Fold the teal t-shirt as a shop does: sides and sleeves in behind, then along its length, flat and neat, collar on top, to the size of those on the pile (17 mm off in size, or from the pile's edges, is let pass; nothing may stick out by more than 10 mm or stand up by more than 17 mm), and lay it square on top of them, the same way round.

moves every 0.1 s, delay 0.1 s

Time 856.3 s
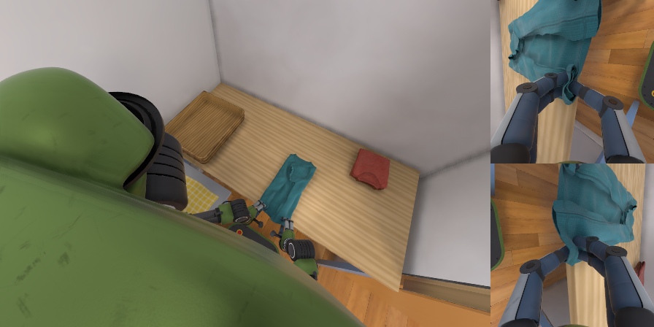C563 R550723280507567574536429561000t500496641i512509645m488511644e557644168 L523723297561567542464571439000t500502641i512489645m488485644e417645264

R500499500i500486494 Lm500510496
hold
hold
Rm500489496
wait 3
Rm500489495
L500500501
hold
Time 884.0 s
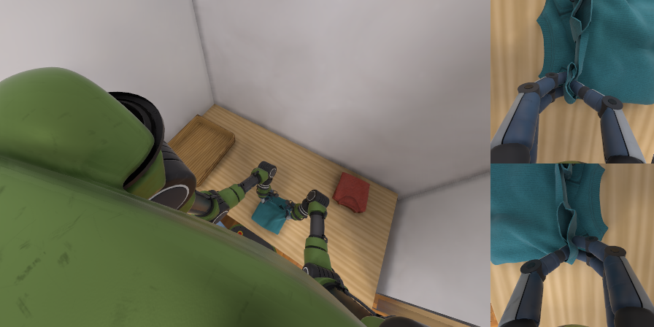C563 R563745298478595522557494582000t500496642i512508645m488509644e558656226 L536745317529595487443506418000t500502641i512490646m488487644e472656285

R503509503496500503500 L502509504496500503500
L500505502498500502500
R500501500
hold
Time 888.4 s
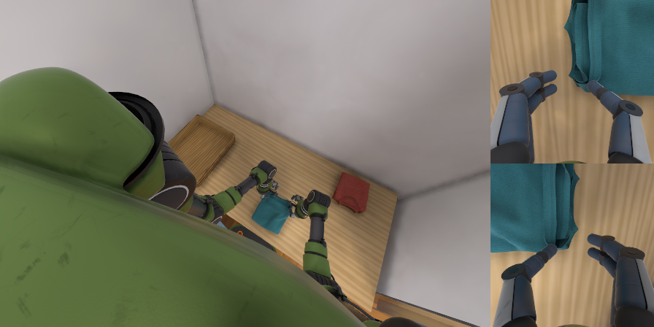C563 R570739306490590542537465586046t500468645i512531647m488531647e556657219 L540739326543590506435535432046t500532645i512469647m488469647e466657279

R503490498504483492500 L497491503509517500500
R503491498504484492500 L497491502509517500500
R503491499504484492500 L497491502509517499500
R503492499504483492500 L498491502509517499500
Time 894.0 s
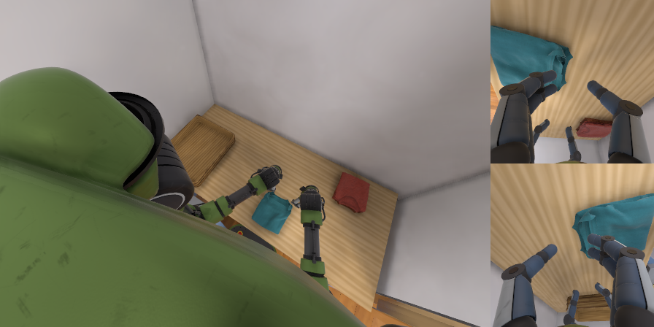C563 R573718309492599513431504428046t500468645i512531647m488531647e552657204 L542718330516599497541496591046t500532645i512469647m488469647e453656270

B463500500
L496497494501500500500 B451500500
B443500500
R498498496 B441500500
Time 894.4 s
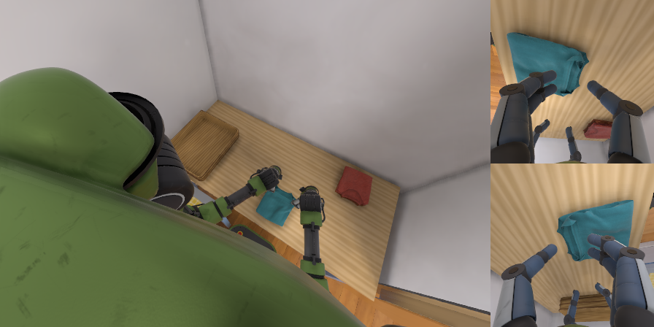C563 R572718308492599513431504428046t500468645i512531647m488531647e553656204 L541718329515599498541496591046t500532645i512469647m488469647e453656270

B445500500
B454500500
B466500500
B482500500
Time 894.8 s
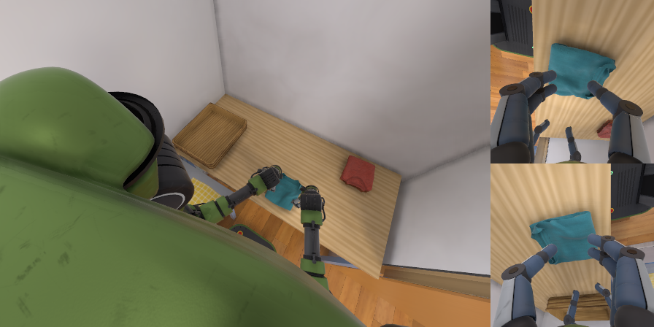C563 R574718311492599514431505428046t500468645i512531647m488531647e555657208 L543718332516599498541495591046t500532645i512469647m488469647e456657274

hold
hold
hold
hold
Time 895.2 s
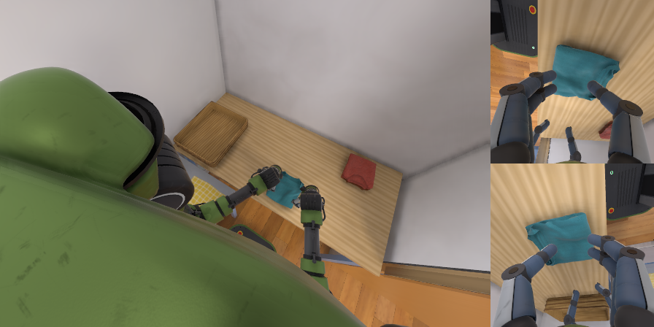C563 R573718310492599513431504428046t500468645i512531647m488531647e552657204 L542718331515599498540496591046t500532645i512469647m488469647e453657270

hold
hold
R499501498 L499501498
R500507500e500508501 L500507500e501508501
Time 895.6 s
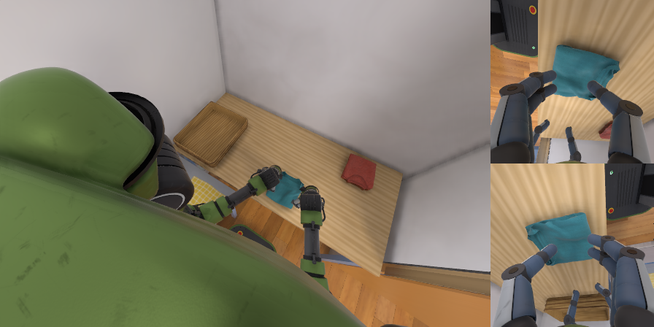C563 R573718310492599513431504428046t500468645i512531647m488531647e553657204 L542718331516599498541496591046t500532645i512469647m488469647e453657270

R501516501e500517501 L501516501e501517500
R500525501e500524500 L500524501e500524500
R500531500e500526500 L500530500e500526500
R499530499e500526500 L499530499e500526500
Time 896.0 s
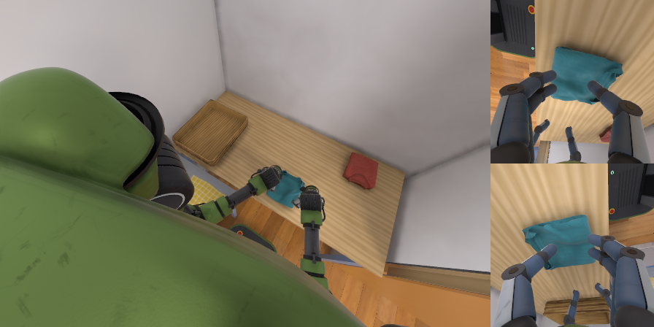C563 R573719309492599513431504428046t500468645i512531647m488531647e552655204 L542719330515599498541496591046t500532645i512469647m488469647e453655270

R499528498e500526500 L499529498e500526500
R499526499e500526500 L499526498e500526500
R499525499e500526500 L500525499e500526500
R500524500e500526500 L500525500e500526500
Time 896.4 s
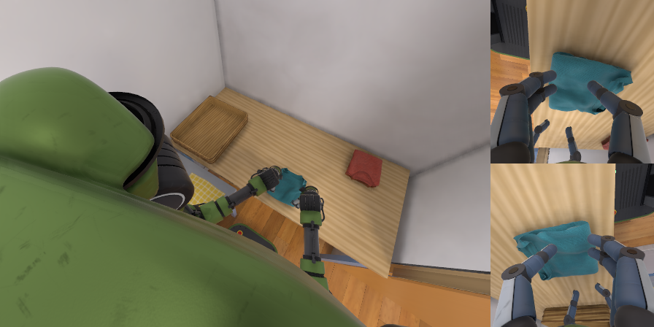C563 R573720310492599513431504428046t500468645i512531647m488531647e553655205 L542720331515599498541496591046t500532645i512469647m488469647e453655270

R500522500e500526500 L500523500e500526500
R500518499e500525499 L500518499e499525500
hold
hold
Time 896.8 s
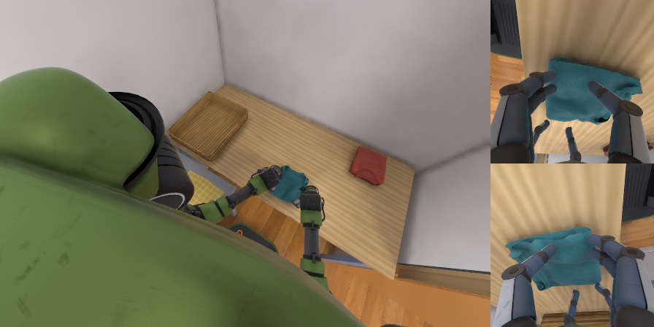C563 R573719310492599513431504428046t500468645i512531647m488531647e552656204 L542719330515599498540496591046t500532645i512469647m488469647e453656270

R499500499 L499500499
hold
hold
hold
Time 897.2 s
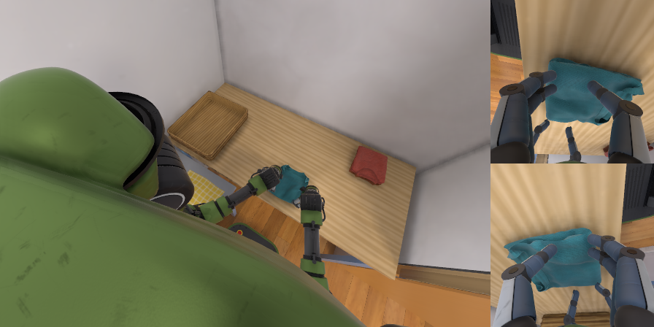C563 R573718310492599513431504428046t500468645i512531647m488531647e553657204 L542718330515599498541496591046t500532645i512469647m488469647e453657270

R502500503t500504500i500496500m500496500 L502500503t500496500i500505500m500504500
R505499508t500512500i500488500m500488500 L505499508t500488500i500512500m500512500
R511499518499500501500i500488500m500488500 L511499518499500501500t500488500i500512500m500512500
R517499527t500505500i500496500m500496500 L516499527t500497500i500502500m500501500
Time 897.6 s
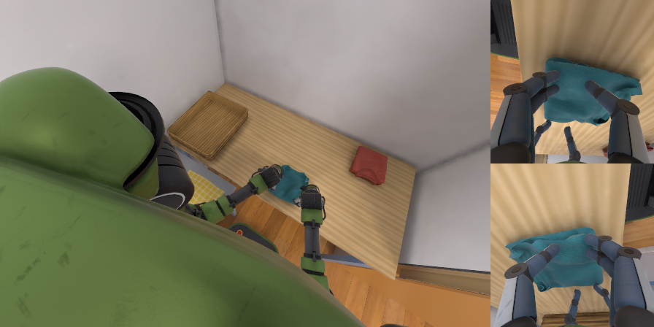C563 R574718311492599513431504428032t500475645i512524647m488525647e553657206 L543718332515599498541496591032t500525646i512475647m488476647e454657271

R522500533498500501500t500506498i500494498m500495498 L520499533498500501500t500493498i500506498m500506498
R523500535498500501500t500503500i500496500m500496500 L522499535498500501500t500496500i500504500m500504500
R523499535498500501500t500505499i500495499m500495499 L522499535498500501500t500494498i500506499m500505499
R523498534498500501500t500512496i500490497m500490497 L521499535498500502500t500488495i500510497m500510497
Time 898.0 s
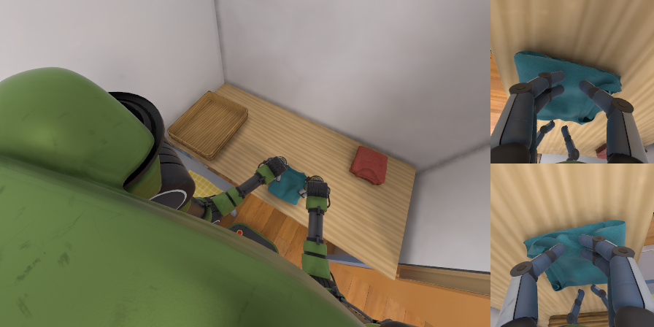C563 R582718322490599511431501428019t500481645i512518646m488518646e555657218 L550718343514599495541499591019t500518645i512482646m488482646e464657277

R522498534498500501500t500501500i500499500m500499500 L521498535t500499500i500501500m500501500
R521498533t500505499i500495499m500495499 L521498534499500501500t500495499i500504499m500504499
R517499526499500501500t500494503i500504502m500503502 L516498526499500501500t500507503i500496502m500496502
R511500518 L511500517t500505502m500498501
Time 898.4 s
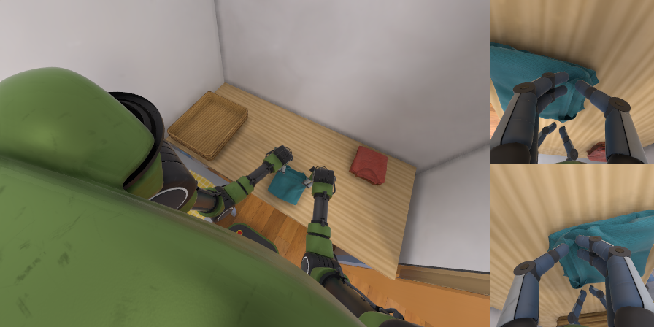C563 R589718334489599508431498428008t500487643i512513645m488513645e559655232 L557718355512599493541502591009t500512643i512486645m488486645e476655287

R504507509 L506507507i500497501
R499514504 L504514501m500499501
R496521501 L503520497
R496522501m500501500 L503522497
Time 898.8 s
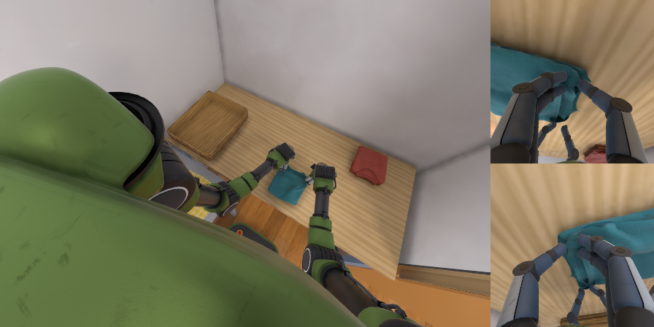C563 R591721338488599508431497428016t500482645i512516646m488516646e561654238 L560721358511599492541502591017t500517645i512484646m488484646e480654291

R497518502 L503519497
R497512501 L502513498
R498506500
R498502499 L500501498
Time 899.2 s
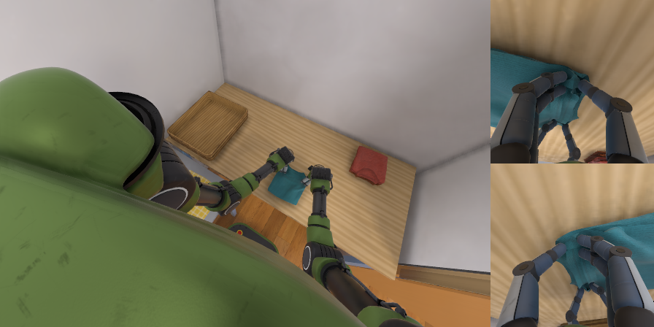C563 R590727339488599508431498428017t500482645i512516646m488516646e561653240 L561727358511599492541502591017t500518645i512484646m488484647e482653292

R499496499 L500496498
R499489499 L500490499i500499501
R500480499i500502501m500501501 L500480499
R498474497 L498474497
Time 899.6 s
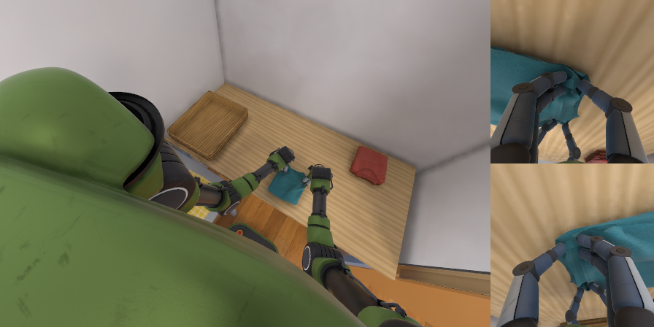C563 R590724338488599508431498428017t500482645i512516646m488516646e561653239 L561724357511599492541502591017t500518645i512483647m488484647e481654291

R491480487i500501500 L491479488
R483490476 L482490477
R478500467 L476500470i500501500
R479504467 L476504470
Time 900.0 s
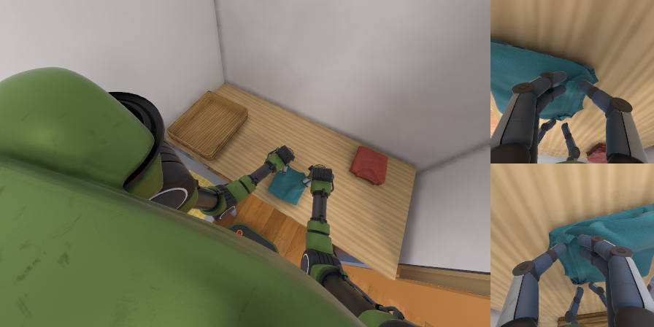C563 R586720334488599508431498428018t500482645i512517647m488517647e559655234 L557719353512599493541502591017t500518645i512483647m488484647e478655288

R485509477i500499500 L483509479
R492513489 L492513489
R497516498 L499516497
R499517500 L501517500
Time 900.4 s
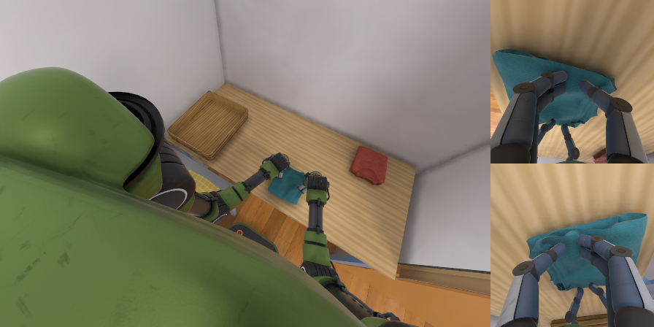C563 R582724327488599508431498428017t500482645i512516646m488517647e557656227 L553724347512599493541502591017t500518645i512484647m488484647e471656283

R499513500 L501514500
R499509499 L500509498
R499505499 L500505498
R499502499i500501500m500499499 L499502498
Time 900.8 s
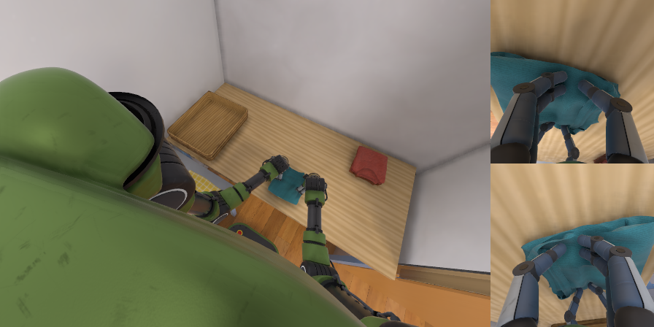C563 R582727327488599508431498428017t500482645i512516646m488517647e557656227 L553727347512599493541502591016t500517645i512484647m488484646e472656283

R500497499 L500497499t500500501i500499500
R500491499i500502501 L499491499m500498500
R500484499 L500484499
R498479497 L497479496i500499500
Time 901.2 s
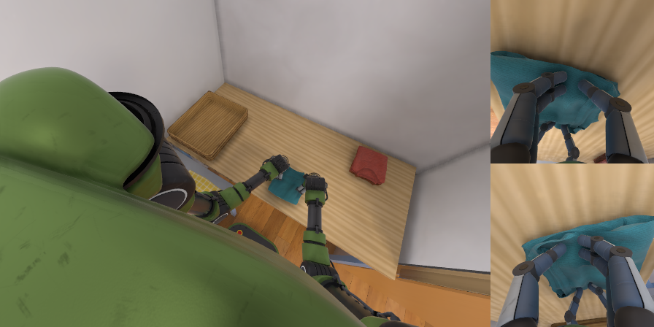C563 R582725327488599508431498428017t500482645i512516646m488516646e557656227 L553725346511599492541502591017t500518646i512484646m488484646e471656283

R489483481 L486483481
R480492468i500499500 L476492466m500501500
R481503469 L477503468m500501500
R488510482 L487510481
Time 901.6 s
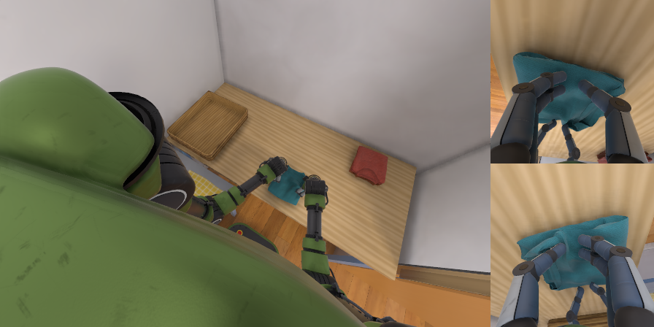C563 R577721319488599508431498428017t500482646i512517647m488516646e555657217 L547721338512599493541502591017t500518646i512483646m488483646e463657276

R496515495 L497515494
R499517501499500500500 L501517499
R500514502 L502514500
R499510501 L501510500
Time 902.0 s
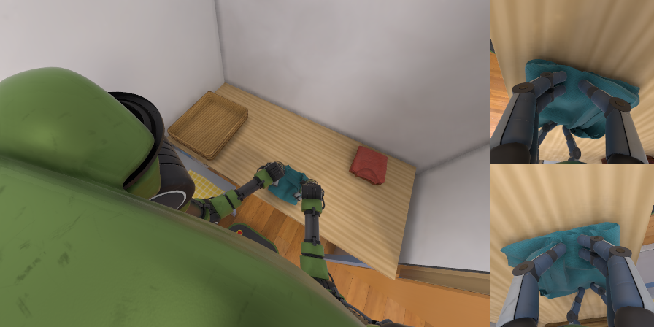C563 R576726318488599508431497428017t500482646i512516647m488516646e555657217 L546726337512599493541502591017t500517646i512483646m488484646e463657276

R499505499 Lt500500499
R499502498m500500501 L499502498
R500497498i500501500 L499497499t500502500
R500491499m500501501 L499491499m500499501
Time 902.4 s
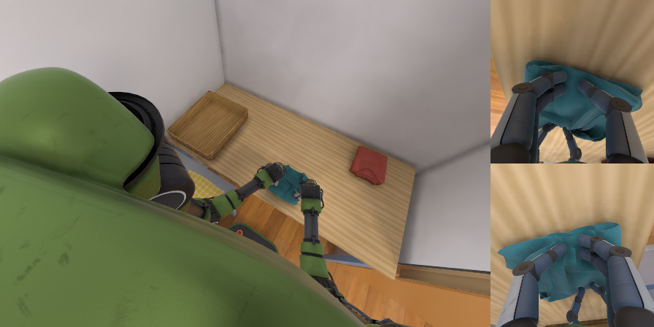C563 R576727319489599508431498428016t500483645i512516646m488516646e555657218 L547727338512599493541502591016t500517645i512484646m488484646e464657277

R499484499 L499483499i500500501
R497480496 L497479496
R489484482 L486483481
R481492468 L476492467t500499500
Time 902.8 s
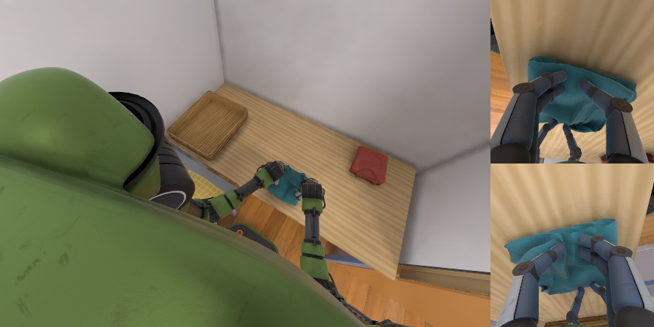C563 R575721317488599508431498428017t500482646i512517647m488517647e554657215 L545721335512599493541502591018t500518645i512484647m488483647e460657274

R482503470 L477503469
R489510482 L487510481
R496515495 L497516494
R500517501 L502517499
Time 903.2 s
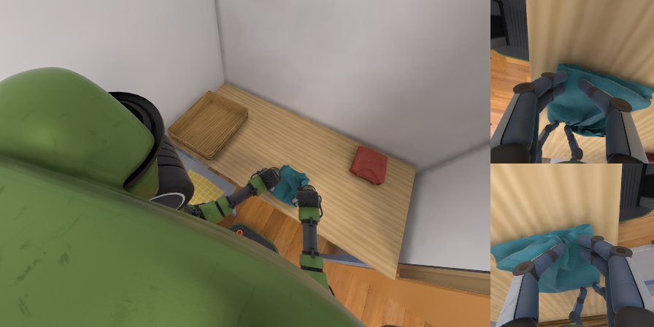C563 R571723310489599508431498428018t500482646i512517647m488517647e554657209 L540723328512599493541502591017t500517645i512484647m488483647e454657271

R500514502 L502514500
R499510501 L501510499
R499505499 Lt500501500m500501499
R499503498 L499502498i500500499
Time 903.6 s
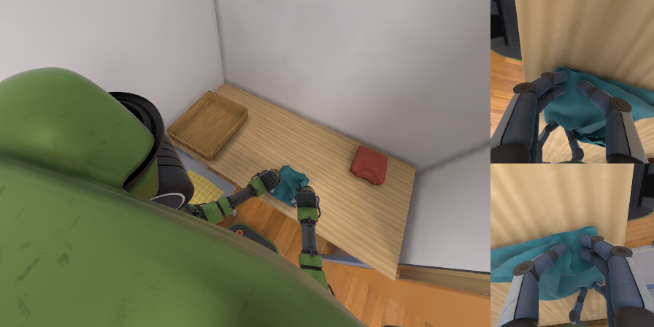C563 R570727310489599508431498428016t500483645i512517647m488517647e553657209 L540727328512599492541502591016t500517645i512484647m488483647e454657271

R499498498m500500499 L499497499i500499500
R499491499 L500491500
R499484499 L500484500m500499501
R500480499 L500480499
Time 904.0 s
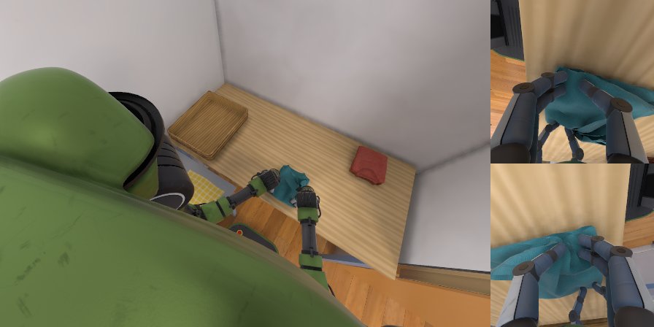C563 R570725310489599508431498428017t500482645i512517646m488516646e553657208 L540725328511599492541502591017t500518645i512484646m488484646e454657271

R500484499 L499483499
hold
R499497499m500500501
hold
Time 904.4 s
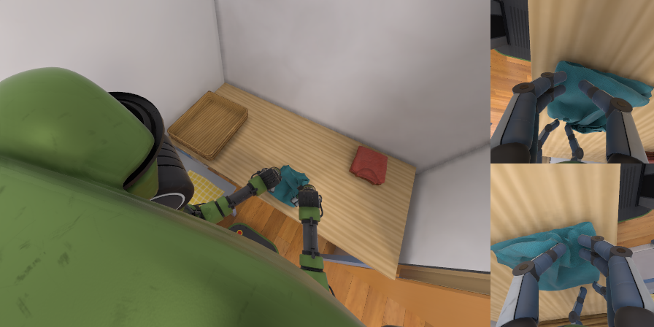C563 R570721310489599508431498428018t500482646i512517646m488517646e553657208 L540721328512599493541502591017t500518645i512484647m488483647e453657270

hold
hold
hold
hold
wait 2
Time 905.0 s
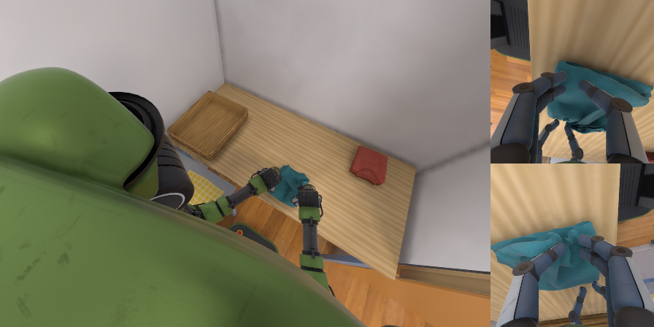C563 R570721310488599508431497428018t500482646i512517646m488517647e553657208 L540721328512599492541502591017t500518645i512484647m488483647e453657270

R500498500t500492500i500508500m500508500 L500498499t500508500i500491500m500491500
R500496500t500486500i500514500m500514500 L500496499t500514500i500486500m500486500
R500491500 L500491500
R500486500 L499486500t500507500
R501482500i500503500 L499482502
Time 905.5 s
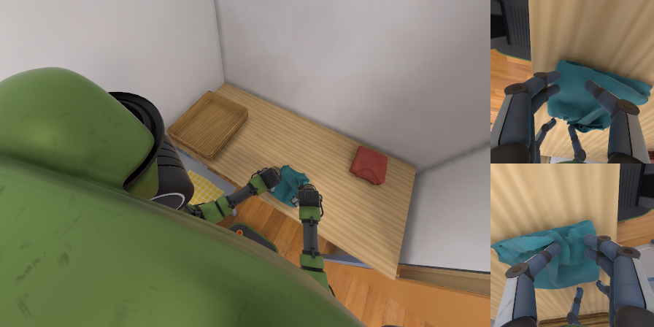C563 R570719310488599508431497428040t500471646i512528647m488528647e553657208 L540719328512599493541502591040t500529645i512473647m488472647e453657270

R503480501 L499480503
R508481501501501500500 L500481507499500499500
R512482502 L500482511
R516484501501500501500 L500484515
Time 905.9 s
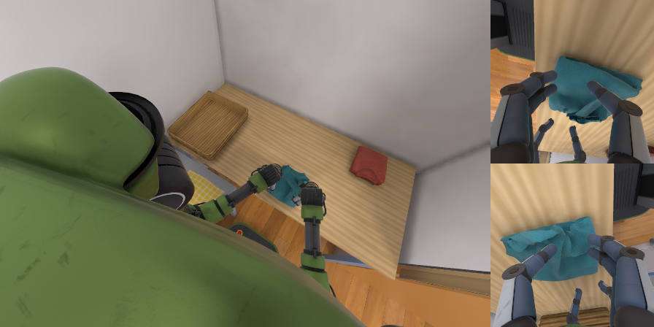C563 R571713311488599508431498428045t500468646i512530647m488531647e553657208 L540713329512599492541502591045t500531645i512470647m488470647e454657270

R517485502 L500485516
R519486501 L500486517500500499500
R519486501500500501500 L499487517499500499500
R519486501501500501500 L499486518
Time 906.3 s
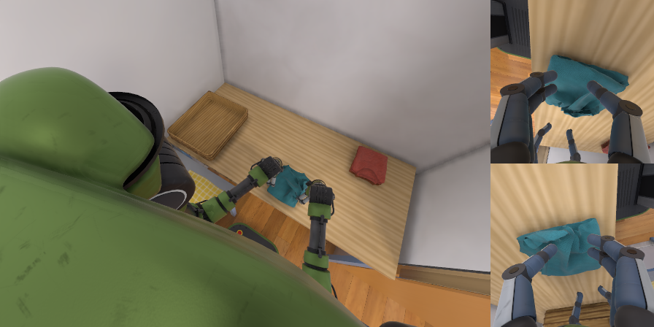C563 R577708311487599509431498428045t500468646i512530647m488531647e553657210 L540708334513599491541503591045t500531645i512470647m488469647e457657272

R518486501 L500486518499500499500
R517488501 L500487516
R515489501500500501500 L500489514500500499500
R511492500 L499492510
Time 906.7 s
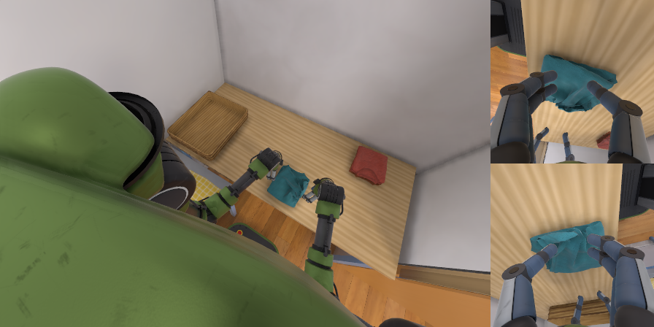C563 R584703312486599510431498428045t500468646i512530647m488531647e553657212 L540703341514599490541503591045t500531645i512470647m488469647e460657274

R507494500 L499495506
hold
hold
hold
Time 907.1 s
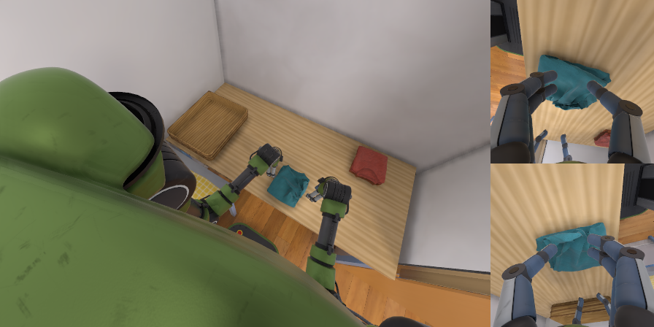C563 R587701312485598509431497428045t500468646i512530647m488531647e554657214 L540701344515598490541503591045t500531645i512470647m488469647e462657275

Rt500504500i500496500m500495500 L501499500t500496500i500504500m500505500
R499501500t500505500i500495500m500494500 L502500500t500495500i500505500m500506500
R498502501t500505500i500495500m500494500 L504502502500501500500i500505500
R497502502501499499500t500505500i500495500m500494500 L506504503t500498500i500501500m500501500
R495503503t500505500i500495500 L510506506t500495499i500504499m500504499
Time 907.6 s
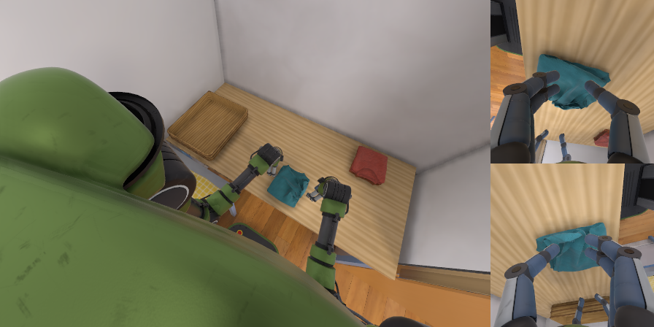C563 R587701312485598509431497428036t500473646i512526647m488526647e554657214 L541701344514598490541503591036t500527645i512474647m488474647e462657276

R494505504500498499500t500503499i500498499m500497499 L514507507501502500500t500497500i500503500m500502500
R492506505t500508498i500494499m500493498 L517508509t500496499i500504499m500504499
R492507506500498499500t500502500i500499500m500497500 L518509510501502500500t500500501i500501500m500501500
R492507506500498499500t500505499i500496499m500496499 L518510511501502501500
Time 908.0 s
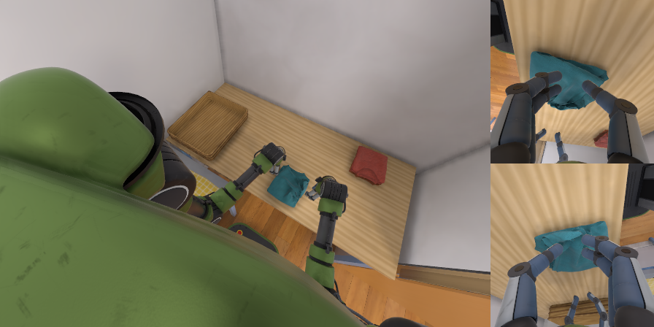C563 R585703314486599509432498427026t500478645i512522646m488520646e554657214 L545704347514599490543503590029t500523645i512477646m488477646e466657279

R492507506500498499500t500498501i500501501m500503501 L518509511501502501500
R492507506500498499500 L518509510501502500500
R492507506500498499500t500497501 L519509510501502500500
R492507507500498499500m500501500 L519510510501502500500
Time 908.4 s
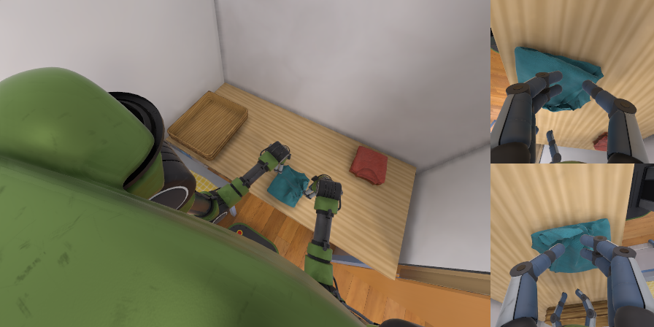C563 R582706316487599509434498425024t500480645i512521646m488520646e554657215 L552708351513599491545502589030t500524646i512477646m488478646e471656283

R492507507500498499500 L519510511501502500500
R493507507500498499500 L518510510501502500500
R493507506500498499500 L518510510501502500500
R493509505500498499500 L515513507502502501500
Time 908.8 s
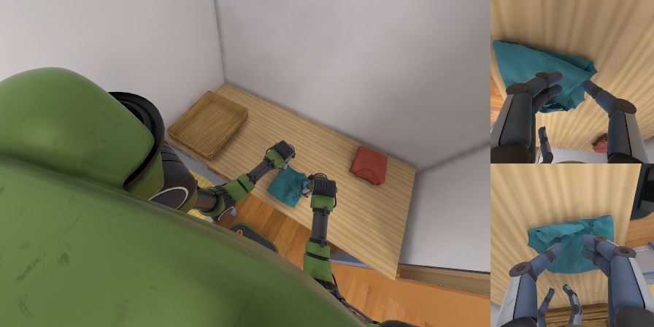C563 R580708319488599508436499423026t500478645i512521647m488521647e555657217 L559711354512599491547502588030t500524646i512477646m488477646e477655288

R493512504499499498500 L513515505502501502500
R494516503 L510518502502501502500
R495518502499500497500 L507520500502500502500
R497519501499500498500 L504521499
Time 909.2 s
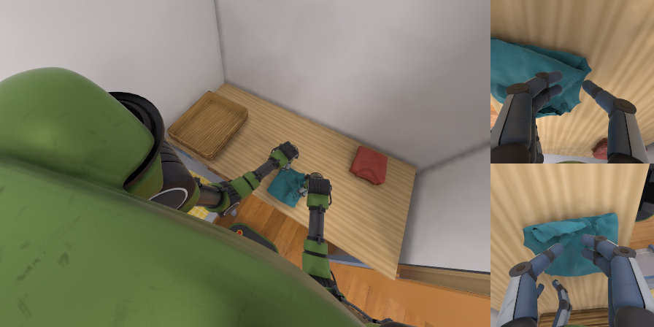C563 R578713321490599507437499422026t500478645i512521647m488521647e555657218 L564717357510599493549501587030t500524646i512477646m488477646e482653291

R498519500 L502520499
R499517500 L500516499
R499513500 L499512500
R499508499 L499508500
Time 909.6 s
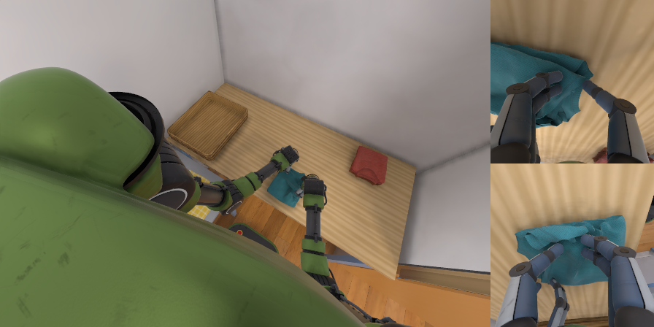C563 R577720321492599506437499422026t500478645i512521647m488521647e555657219 L565724357509599494548501588030t500524646i512477646m488477646e484653292

R499504499
L500502499
R500501499
hold
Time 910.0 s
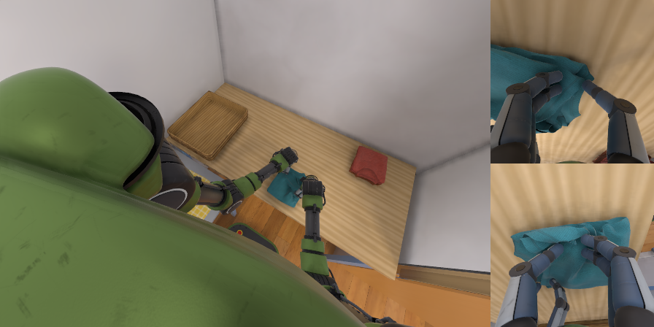C563 R577722321492599506437500422026t500478645i512521647m488521647e555657220 L565726357509599494548501588030t500524646i512477646m488477646e484653293

Li500500501
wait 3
Rt500504500i500495500m500496500 Lt500495500i500505500m500504500
R499499499t500505500m500495500 L499500500t500494500i500506500
Rt500505500i500494500 Lt500494499m500505500
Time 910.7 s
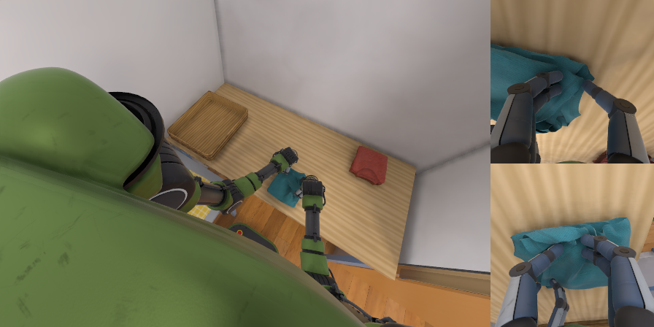C563 R577722321492599506437500422024t500479645i512520647m488520647e555657220 L565726357509599494548501588028t500523646i512478647m488478646e484653293

Rt500505500i500494500m500495500 Lt500494499i500506499m500505500
R500499499t500505500i500494500m500495500 Lt500494500i500506500m500505500
R500499499500500501500t500505500i500494500m500495500 Li500506499m500505500
Rt500505500i500494500m500495500 Lt500496500i500505500m500505500
